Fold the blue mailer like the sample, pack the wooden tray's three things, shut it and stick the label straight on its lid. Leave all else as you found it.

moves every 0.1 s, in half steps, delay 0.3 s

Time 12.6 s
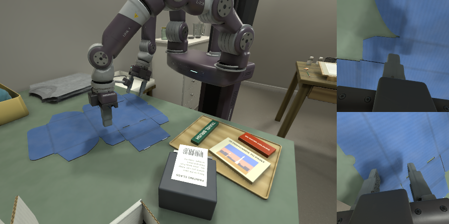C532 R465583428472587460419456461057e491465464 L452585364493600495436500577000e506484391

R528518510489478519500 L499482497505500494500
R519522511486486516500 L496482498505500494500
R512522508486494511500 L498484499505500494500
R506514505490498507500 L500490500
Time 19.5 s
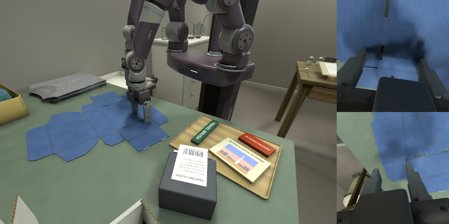C532 R461576442495600495424493435046e487457468 L477594393502600501436500577094e510476403

R456532506502500501500
R443514496
R439502484
R449498473
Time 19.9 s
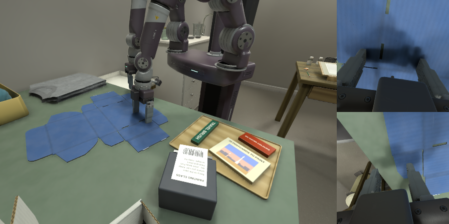C532 R461585450496600496423495436049e481462467 L477594393491599493436500577094e512475405

R464498464
R479498453
R490498443
R508500442
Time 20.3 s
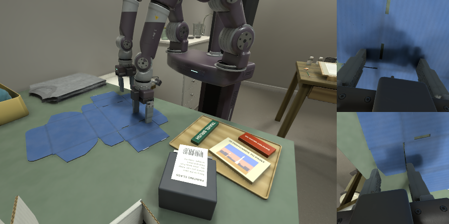C532 R448587446496600497423495436049e474467466 L477594393492599494436500577094e512475405

R524498447498500499492
R535498456
R539500467498500499484
R536500483 L502520501
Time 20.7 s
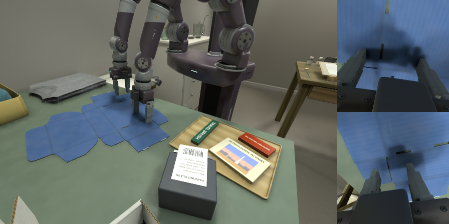C532 R447587437496600497423495436049e474469461 L477594393492599494436500577094e512475405

R527498494500500500488
R516498498
hold
hold
